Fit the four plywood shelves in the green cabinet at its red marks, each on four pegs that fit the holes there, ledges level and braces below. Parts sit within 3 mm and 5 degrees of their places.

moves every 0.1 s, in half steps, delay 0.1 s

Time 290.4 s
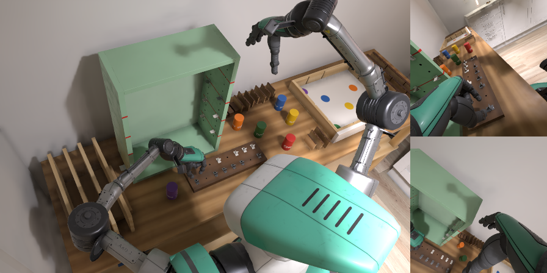C554 R552642424500600500453501588096t515488623i521606624m504606625r487607622l472604602e629648390 L519765400514598483415503448010t515471625i515435626m506456574r490460566l479461559e452704325

L505530489e498506496
L507532486e498506496
L505522489
L504514493
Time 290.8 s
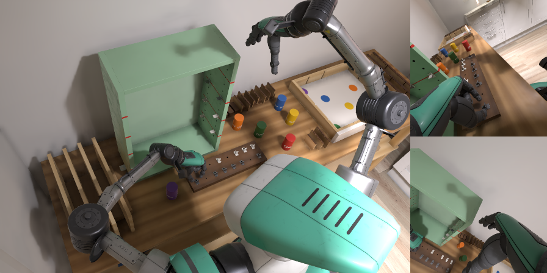C554 R552642424500600500453501588096t515488623i521606624m504606625r487607622l472604602e629648390 L520770398514598483415503447010t515471625i515435626m506456574r490460566l479461559e451705324

L502508497
hold
L501500498
hold
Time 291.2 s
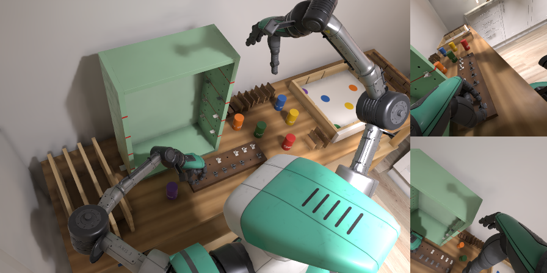C554 R552642424500600500453501588096t515488623i521606624m504606625r487607622l472604602e629648390 L520772397514598483415503447010t515471625i515435626m506456574r490460566l479461559e451706324

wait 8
L499500497
hold
hold
L500498500
hold
Lt500497500i501505500
Lt500495500i501507500
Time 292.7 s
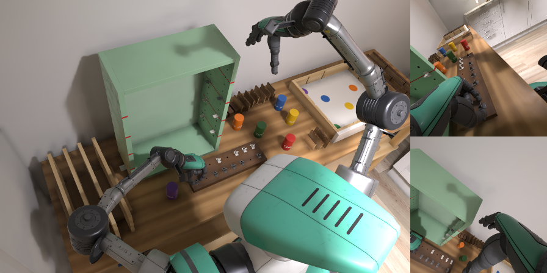C554 R552642424500600500453501588096t515488623i521606624m504606625r487607622l472604602e629648390 L520772397514598483415503447010t515471625i515435626m506456574r490460566l479461559e451706324

Lt500495500i501507500
Lt500495500i501507500
L500500500t500495500i500502499
Lt500498499i500505498
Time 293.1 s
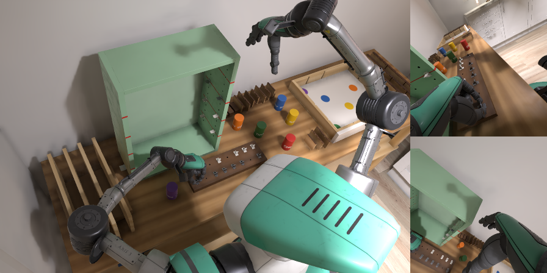C554 R553642424500600500453501588096t515488623i521606624m504606625r487607622l472604602e629648390 L520772397514598483415503447002t515466625i516441627m506456574r490460566l479461559e451706324

Lt501496498i501508497m500500498r500500498l500499499
Lt500496498m500500497r500500497l500500498
Li501507498m500500497l501500497
Lm500500497r500500497l500500497
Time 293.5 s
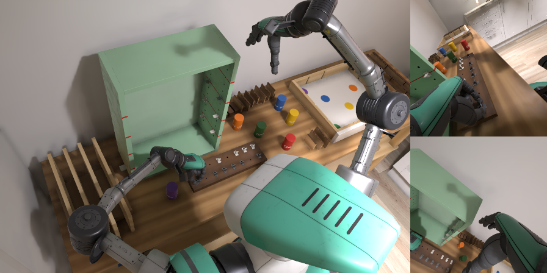C554 R553642424500600500453501588096t515488623i521606624m504606625r487607622l472604602e629648390 L520772397514598483415503447002t515466624i516442626m506456573r490460564l479461558e451706324

hold
hold
L498498499m500500498r500499499l500499499
L498496499
L500494500
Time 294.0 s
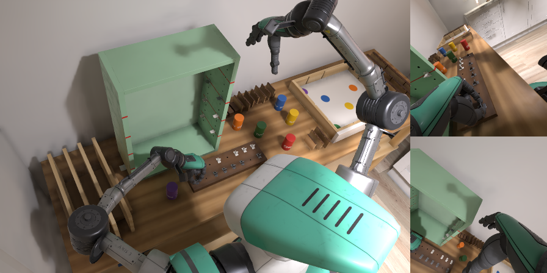C554 R553642424500600500453501588096t515488623i521606624m504606625r487607622l472604602e629648390 L520772397514598483415503447002t515466624i516442626m506456569r490460561l478460555e451706324

L500492500
hold
L500496500
hold
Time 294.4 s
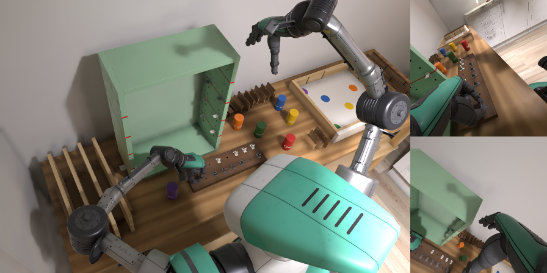C554 R552642424500600500453501588096t515488623i521606624m504606625r487607622l472604602e629648390 L520771397514598483415503447002t515466624i516443626m506456568r490459561l478460555e451706324

hold
L501488498
L501472498
L498450499500502500500
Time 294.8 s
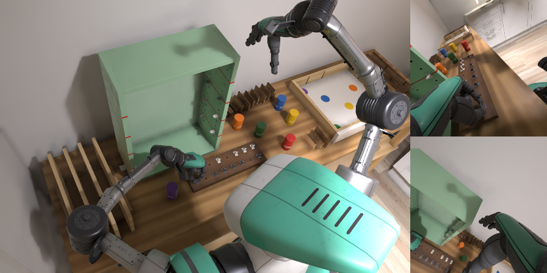C554 R552642424500600500453501588096t515488623i521606624m504606625r487607622l472604602e629648390 L520769397514598483415503447002t515466624i516443626m506456568r490459561l478460555e451705324

L500434500498500499500e496468495
L503432507497488493500
L504442515496476485500
L503452521494472479500
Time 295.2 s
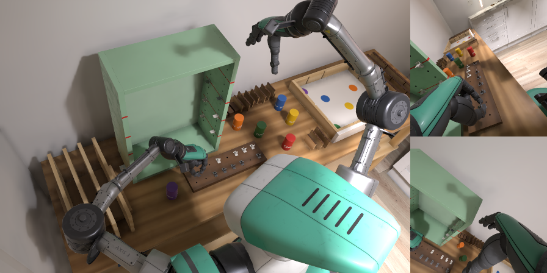C554 R553642424500600500453501588096t515488623i521606624m504606625r487607622l472604602e629648390 L521756398519597483419506442002t515466624i516443626m506456568r490459561l478460555e450700322

L502458526494470479500
L506462528496470481500
L507464529497470479500
L507466529497470479500e497492493
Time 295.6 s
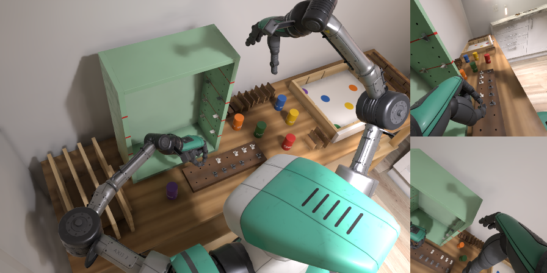C554 R552642424500600500453501588096t515488623i521606624m504606625r487607622l472604602e629648390 L523746404536592486435515425002t515466624i516443626m506456568r490459561l478460555e449699320

L506468530495470478500
L505468532495470478500
L504468534497470476500
L501468534498472477500
